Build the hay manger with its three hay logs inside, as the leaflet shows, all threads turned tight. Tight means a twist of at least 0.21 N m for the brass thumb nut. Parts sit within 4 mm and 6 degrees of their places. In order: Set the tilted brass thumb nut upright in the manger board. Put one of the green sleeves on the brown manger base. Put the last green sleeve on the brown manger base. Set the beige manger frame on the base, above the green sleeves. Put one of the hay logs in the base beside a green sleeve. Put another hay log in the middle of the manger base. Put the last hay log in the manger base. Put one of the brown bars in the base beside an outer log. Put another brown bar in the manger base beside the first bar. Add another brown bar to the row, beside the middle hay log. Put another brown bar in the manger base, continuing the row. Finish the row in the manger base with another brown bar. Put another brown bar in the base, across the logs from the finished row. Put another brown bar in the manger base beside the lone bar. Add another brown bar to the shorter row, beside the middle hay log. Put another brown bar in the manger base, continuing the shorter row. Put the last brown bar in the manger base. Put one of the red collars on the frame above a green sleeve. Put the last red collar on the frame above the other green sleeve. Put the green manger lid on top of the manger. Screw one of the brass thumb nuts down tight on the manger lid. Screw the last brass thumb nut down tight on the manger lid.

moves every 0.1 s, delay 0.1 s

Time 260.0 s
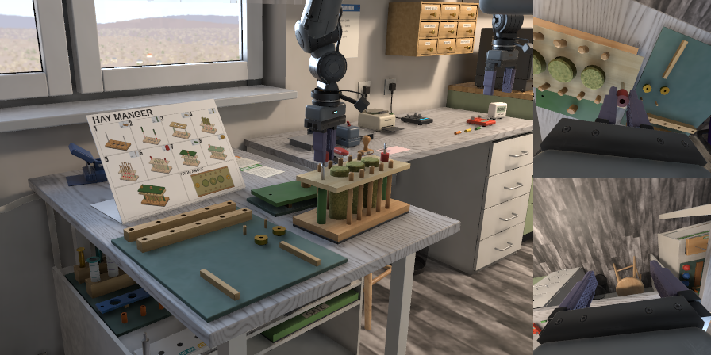C518 R683555642500600500418500442094e751471660 L535578532500600504431503428021e533460472

L500507499
L500508499
L500509499
L501508499
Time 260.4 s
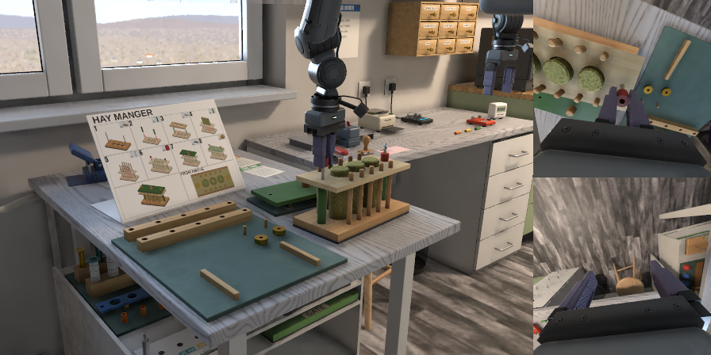C518 R683555642500600500418500442094e751471660 L535582532500600505431503428021e532461473

hold
hold
hold
L500507499498500500500
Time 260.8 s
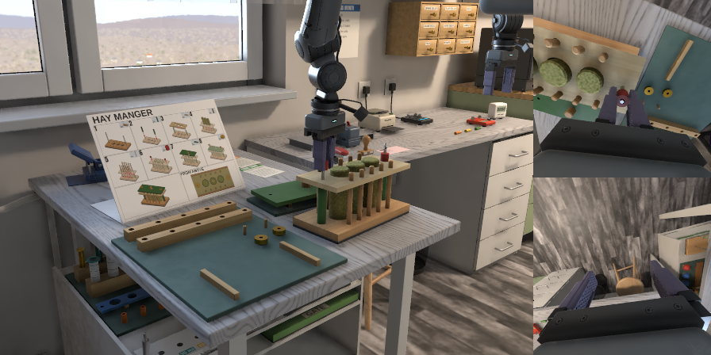C518 R683555642500600500418500442094e751471660 L535583532500600505431503428021e531462474

L500513500496500499500
L500514500497500499500
L499511500
L500508500
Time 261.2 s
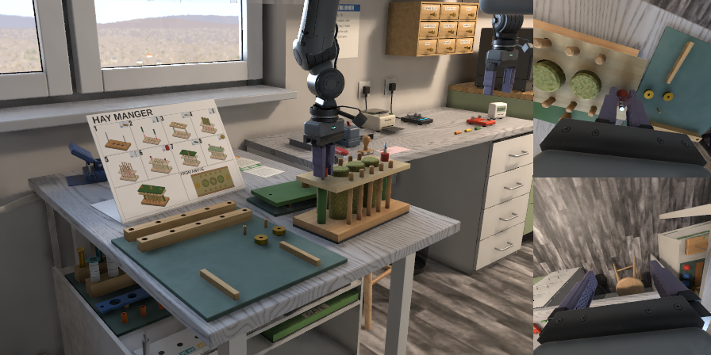C518 R683555642500600500418500442094e751471660 L535588532501600501431501427021e529465479

L500505500
hold
L500501500
hold
hold
L500500500
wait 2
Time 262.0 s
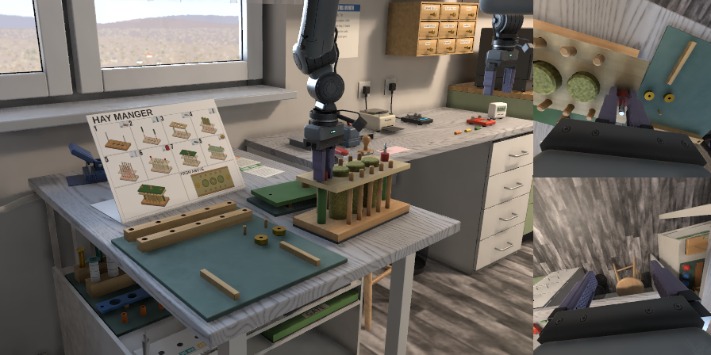C518 R683555642500600500418500442094e751471660 L535590532501600501431501428021e529466480

hold
L500500500500500500511
hold
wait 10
L500490500
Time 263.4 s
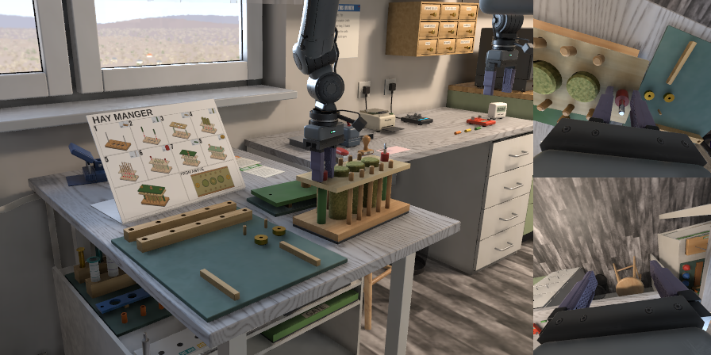C518 R683555642500600500418500442094e751471660 L535590532501600501431501428032e529466480

L501479501
L500471501
L499468502499500500520
L499475508
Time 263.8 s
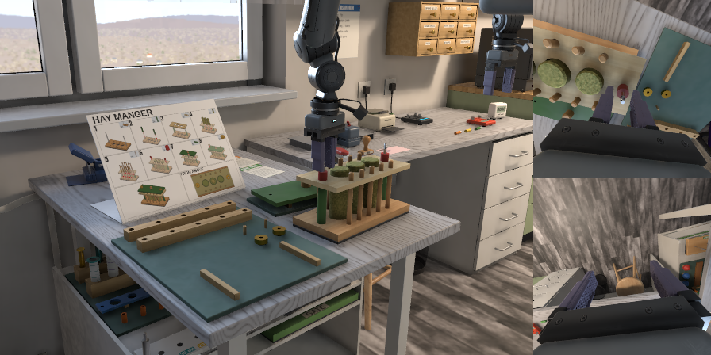C518 R683555642500600500418500442094e751471660 L535582533500600501431501428032e531463476

L499486517500502500500
L498497530500503500500
L496505541499503501500
L495512547499504501500
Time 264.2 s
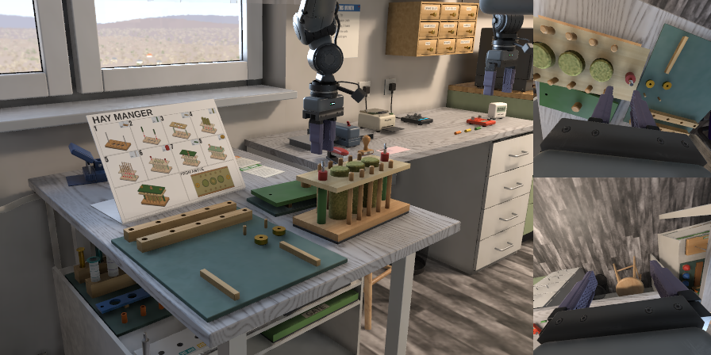C518 R683555642500600500418500442094e751471660 L534575538500600501430501429033e529463479

L495517549500506500500
L496520548500506500500e486517551
L495520549500506500500
L494519550500505500500
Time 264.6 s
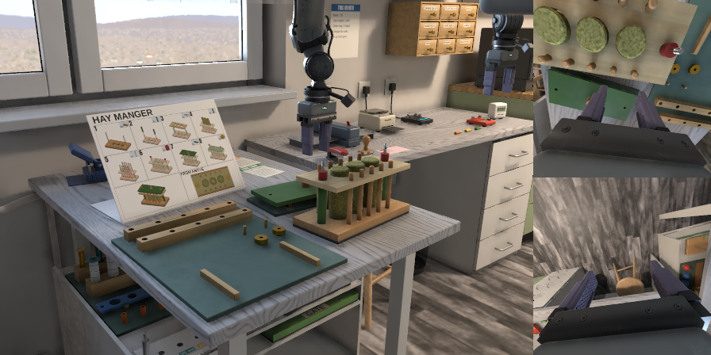C518 R683555642500600500418500442094e751471660 L532582561500600500424500435052e522472500

L496519548500505500500
L496517544501505500500
L496515539501504500500
L497515531500504501500
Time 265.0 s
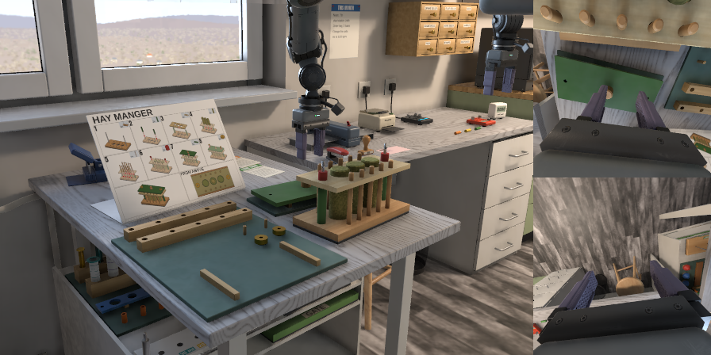C518 R683555642500600500418500442094e751471660 L531590582500600500419500441052e521479522

L498515523500503501500
L499518516e505507520
L498521511
L498518507
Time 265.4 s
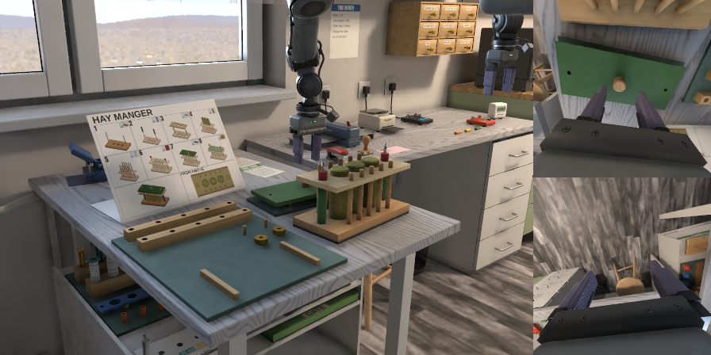C518 R683555642500600500418500442094e751471660 L530597593500600500417500444052e524484534

L500513502
L500507500
hold
hold
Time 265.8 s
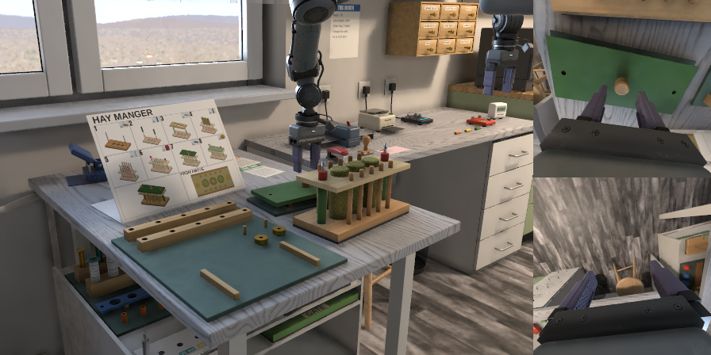C518 R683555642500600500418500442094e751471660 L529603595499600500417499444052e526487537

hold
hold
L500508500500501500500
L500517499
L501521499
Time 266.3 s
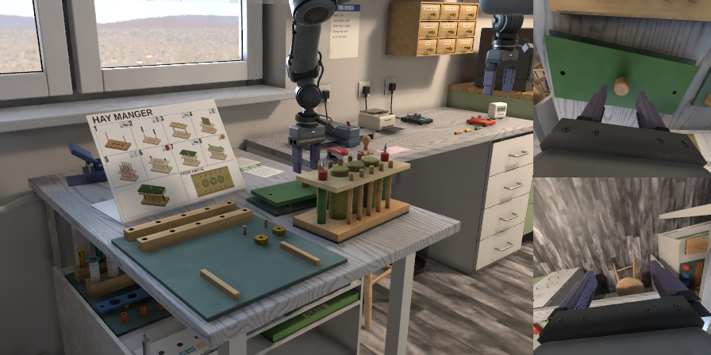C518 R683555642500600500418500442094e751471660 L529605595499600500417499445052e526488538

L501520500
L500516501
L500512500
L500506500
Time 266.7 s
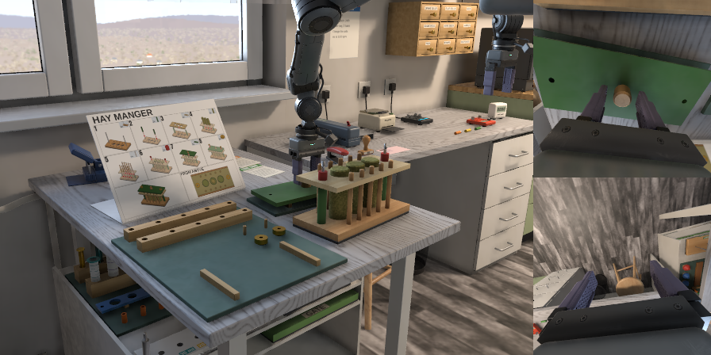C518 R683555642500600500418500442094e751471660 L530613595500600500417499445052e529493540

L500502500
hold
L500500499500500500466
hold
L500500500
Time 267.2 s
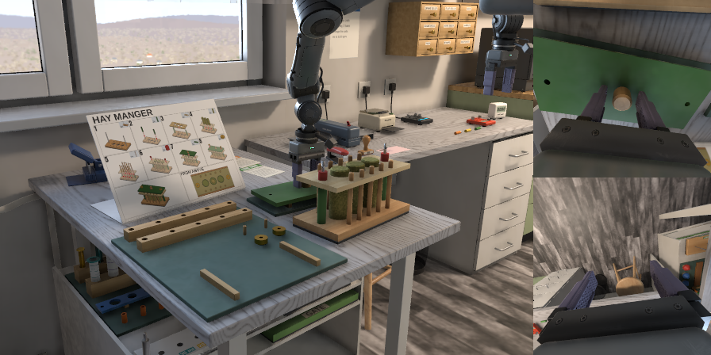C518 R683555642500600500418500442094e751471660 L530615595499600500417499445052e529494541

hold
hold
hold
hold
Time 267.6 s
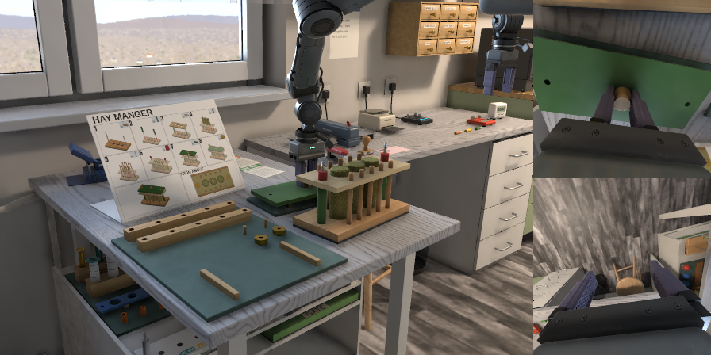C518 R683555642500600500418500442094e751471660 L530615595499600500417500445030e529494541

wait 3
L500490500
L500477500
L499462500e488477488
L500452498e486472485
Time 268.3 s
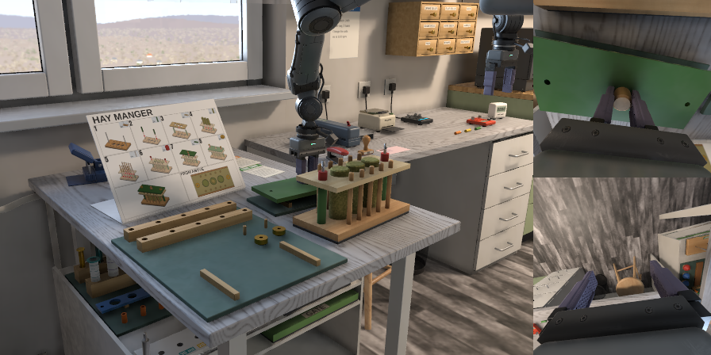C518 R684555642500600500418500442094e751471660 L530610595499600500417499445029e528492539

L503449494500499500500e487473480
L507450490e489476478
L509452487500499499500e491477478
L511456485500498499500e493479476
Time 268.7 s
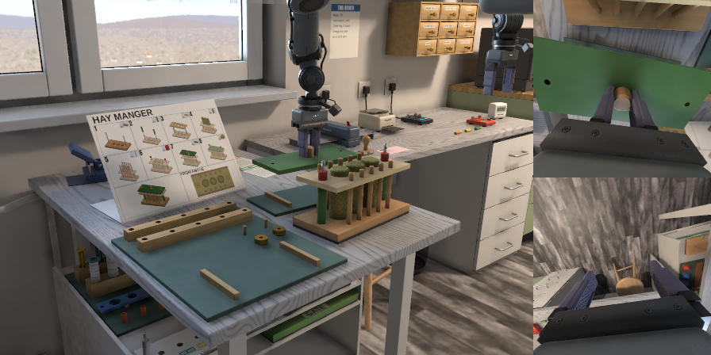C518 R683555642500600500418500442094e751470660 L531589592499600500417499444029e522480530

L515463478501497500500e495481473
L521469470501497500500
L525475464500497500500
L527479462500497500500
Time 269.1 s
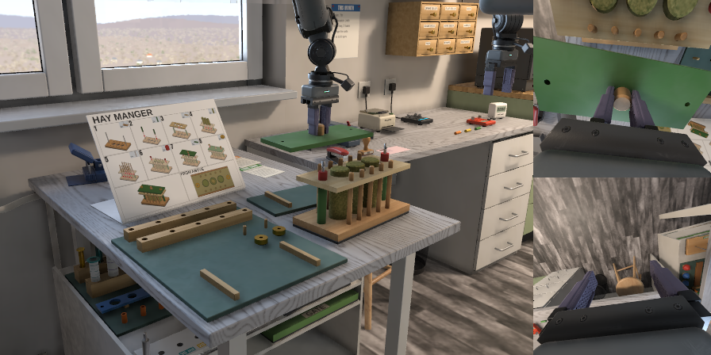C518 R683555642500600500418500442094e751471660 L538572582499600502419500441029e519472518

L528484460501496500500
L528488459501495499500
L526491463501496499500
L522494470501497499500
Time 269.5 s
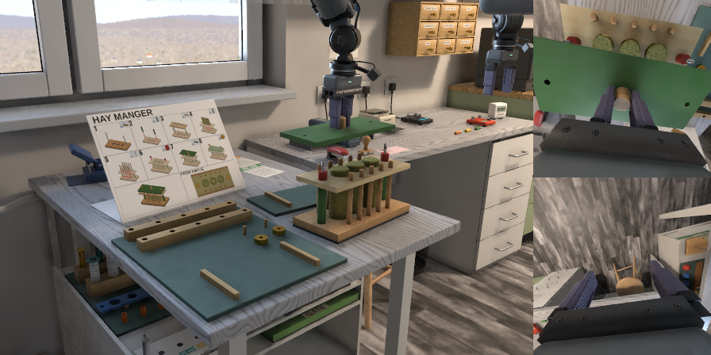C518 R683555642500600500418500442094e751471660 L550565564499600503423501436029e521468501

L516500477501498499500
L511506484501498500500
L506510492500499500500
L502510498
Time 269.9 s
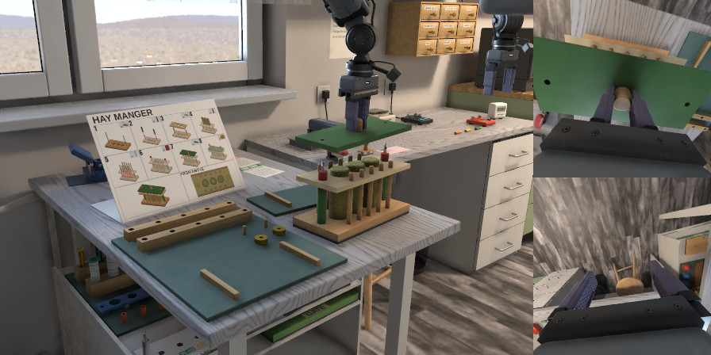C518 R683555642500600500418500442094e751471660 L557565553499600504426502433029e523467492

L499506500
hold
hold
L500499500
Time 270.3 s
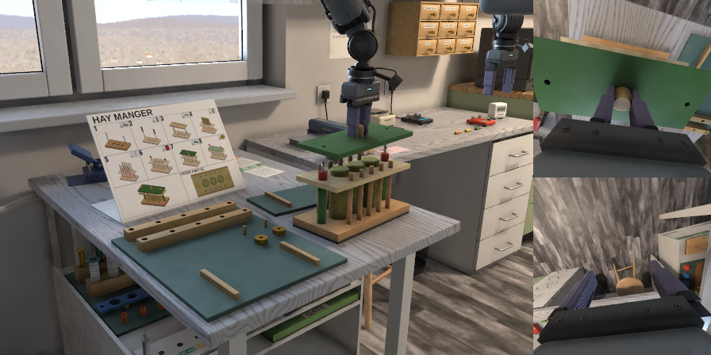C518 R683555642500600500418500442094e751471660 L558568553499600504426502433029e524468492

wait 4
L500505500
L500511500
L501512501
L500510500
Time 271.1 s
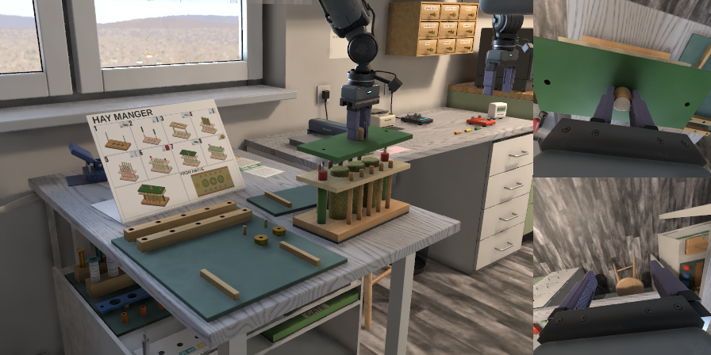C518 R683555642500600500418500442094e751471660 L558571553499600504426502433029e523469493

L499508500
L500506500
L500506500e499500503
L500506499e499499502
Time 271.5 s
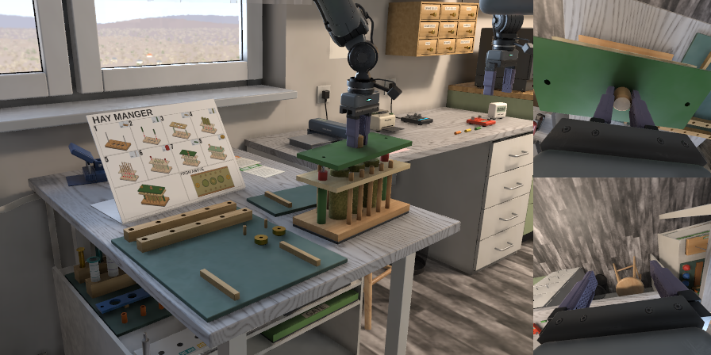C518 R683555642500600500418500442094e751471660 L558575553499600504426502433029e523471494

L500507499
L500508499
L500508500499500500500
L500507500498500500500
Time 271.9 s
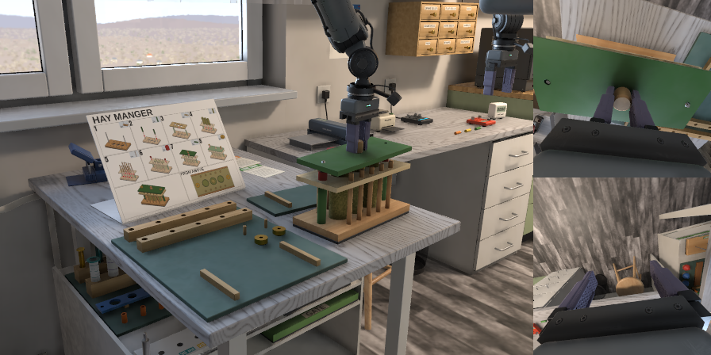C518 R683555642500600500418500442094e751471660 L558578553499600504426502433029e523472495

L500505501497500500500
L500504501497500500500
hold
hold
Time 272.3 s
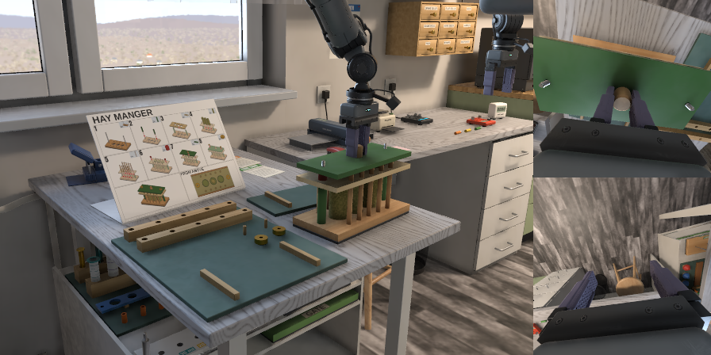C518 R683555642500600500418500442094e751471660 L558581553499600501426500433029e522474499

hold
L499501500500500500515
hold
hold
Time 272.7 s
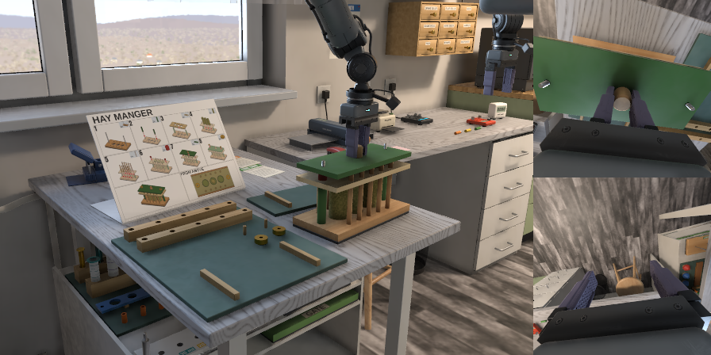C518 R683555642500600500418500442094e751471660 L558581553499600500426500433029e522474499

hold
hold
hold
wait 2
L500490500
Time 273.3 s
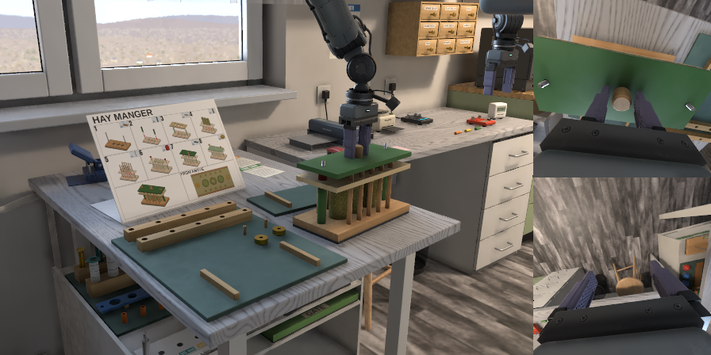C518 R683555642500600500418500442094e751471660 L558581553499600500426500433044e522474499

L500480500
L498476499
L495478496499500500508
L485485491499499500500
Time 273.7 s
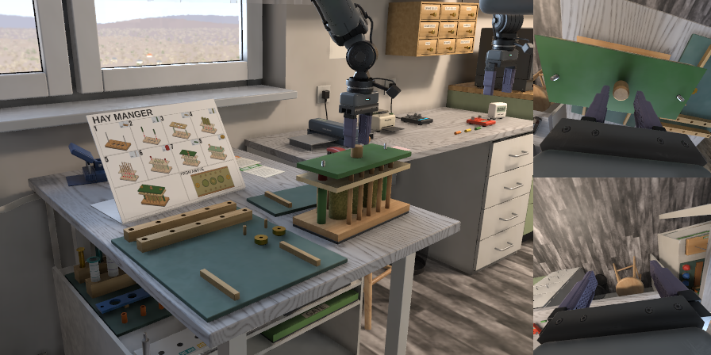C518 R683555642500600500418500442094e751471660 L557573553499600500426500433044e522471497

L476494485500499499500
L466500479500498499500
L460503475500498500500
L457505473500498500500
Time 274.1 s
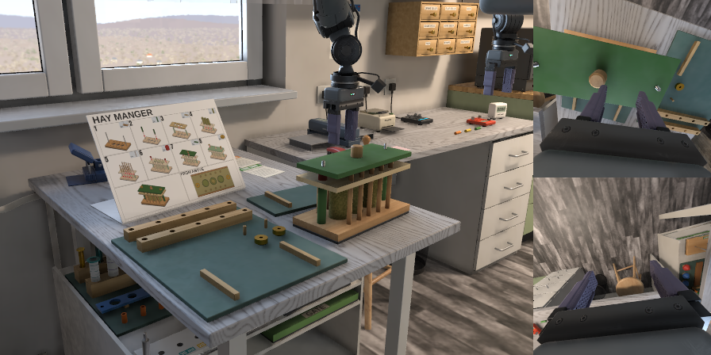C518 R683555642500600500418500442094e751471660 L545571546500600500427500431052e526466486

L457507472500498500500
L457509473500498500500
L457510474500498501500
L458511475500498501500
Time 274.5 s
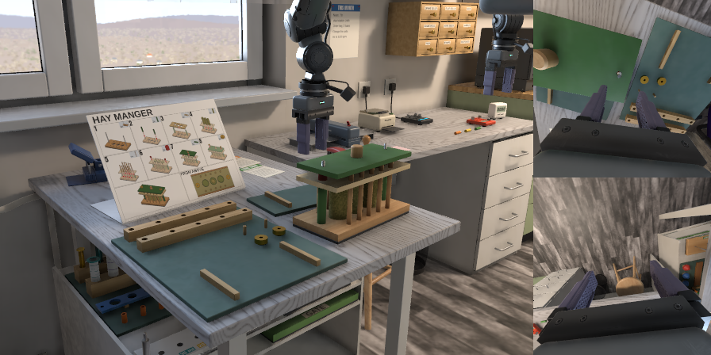C518 R683555642500600500418500442094e751471660 L526574534500600500429500429052e531461475

L462513476500498500500
L470519481
L479526487500499501500
L489536494
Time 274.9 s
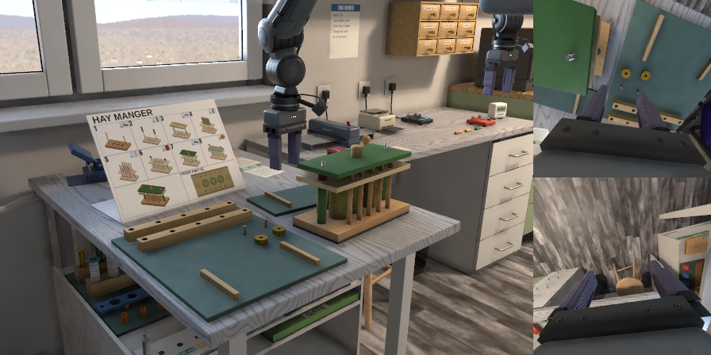C518 R683555642500600500418500442094e751471660 L510582525500600500431500428052e532461474

L496544497
L499546499e488520526
L500544500
L499536501
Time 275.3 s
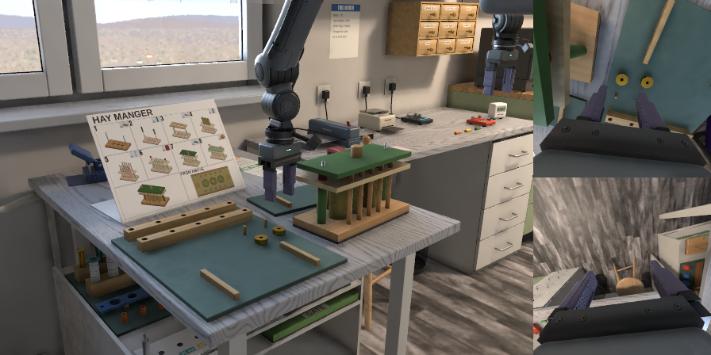C518 R683555642500600500418500442094e751471660 L508601524500600500431499428052e527468483

L501529499
L500520500
L500514500
L500507500
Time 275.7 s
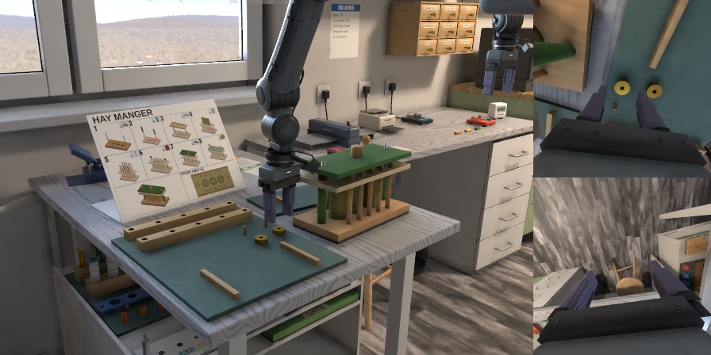C518 R683555642500600500418500442094e751471660 L508612524499600500431499428052e525476491

hold
hold
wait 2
L500506500
L500512499
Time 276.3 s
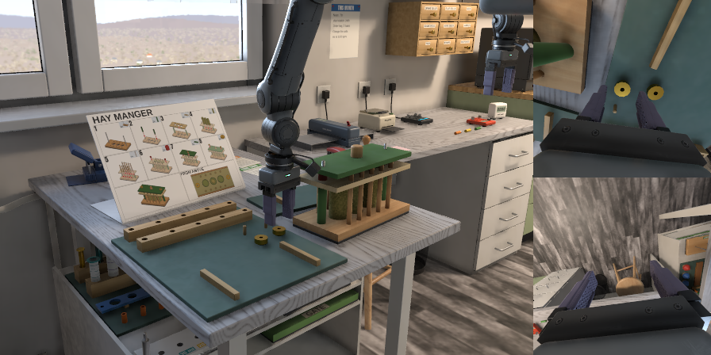C518 R683555642500600500418500442094e751471660 L508613524499600500431499427052e525477492

L500514500
L499514500
L500512500
L500508500
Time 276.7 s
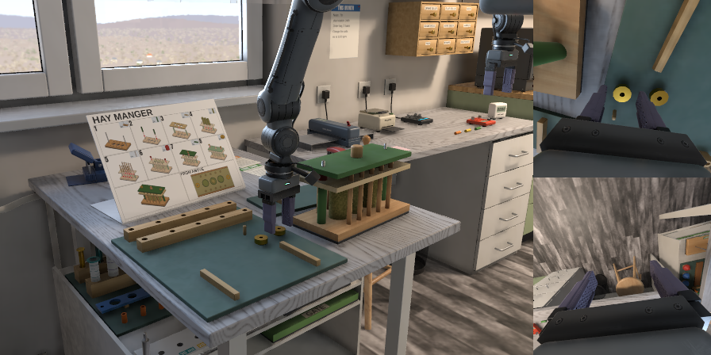C518 R683555642500600500418500442094e751471660 L508619524499600500431499427052e525481496

hold
L500501500
L500500500500500500471
hold
hold
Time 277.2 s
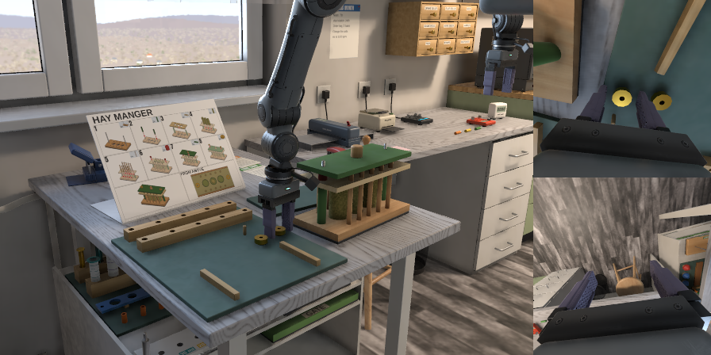C518 R683555642500600500418500442094e751471660 L508621524499600500431499427052e525483497

hold
hold
hold
hold
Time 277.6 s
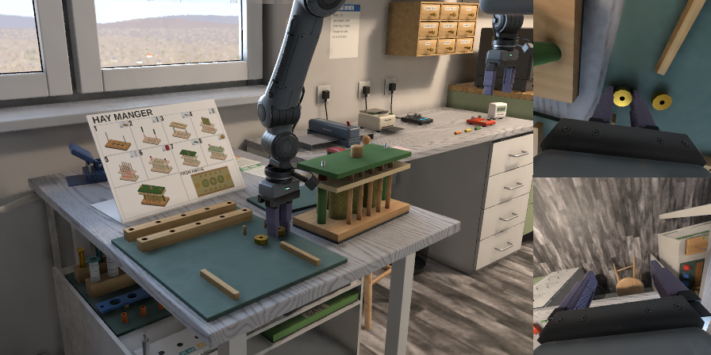C518 R683555642500600500418500442094e751471660 L508621524499600500431499427031e525483497

hold
hold
L500500500500500500490
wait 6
L500489500
L500476500
L499462499
L500452500
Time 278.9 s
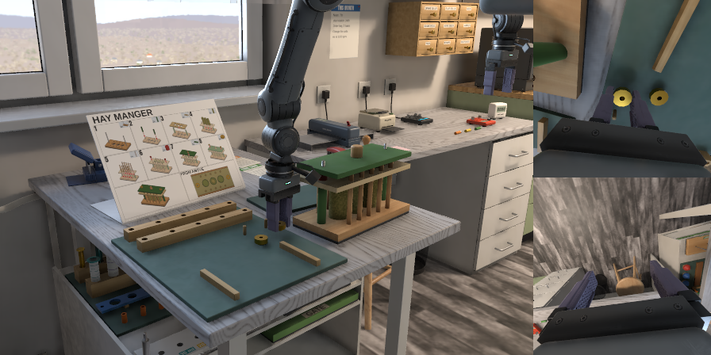C518 R683555642500600500418500442094e751471660 L508616524499600500431499427031e525479494

L500447500
L500448500500500499500
L501453501
L504460503500501499500
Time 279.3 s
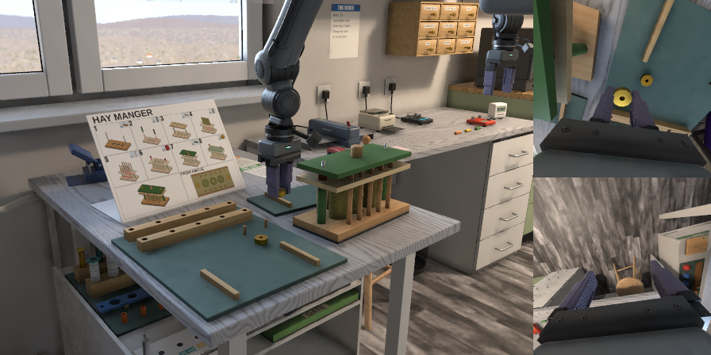C518 R683555642500600500418500442094e751471660 L508594524499600500431499427031e528466481

L512468509500503500500
L522474515500505500500
L532481523500508500500
L538486528500510499500
